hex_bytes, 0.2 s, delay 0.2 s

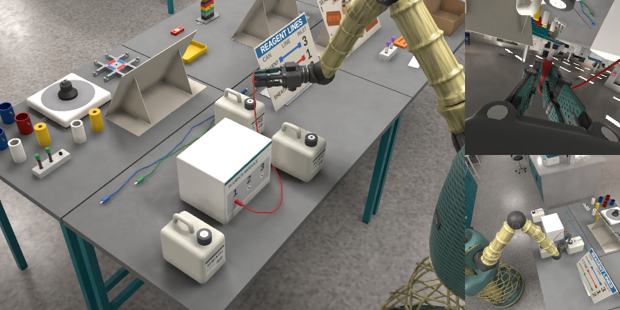R 89 1124 1641, -100 5 -8, 8 0 -100, 13. Base. Camera 1396, 0 67 74, 100 0 0

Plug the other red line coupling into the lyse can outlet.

81680380F800800800FFF800800800
